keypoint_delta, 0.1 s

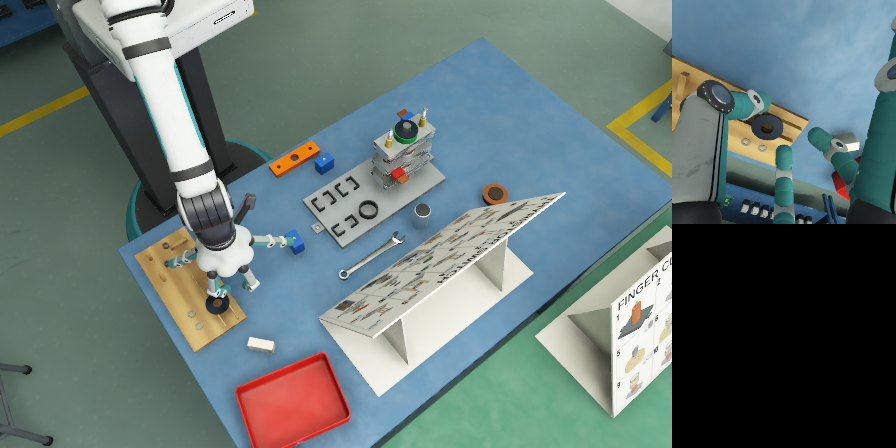R -197 934 416, 1 100 0, 20 0 -98, 50, tips 0 -33 146, 113 -37 129, 19 27 146, -20 27 147, -112 -36 130. Base. Camera 1025, 0 87 49, 100 0 0

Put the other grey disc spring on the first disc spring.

R470519474498501500499501500t500500500i499500500m500500500r500500500l498499499 B500500500
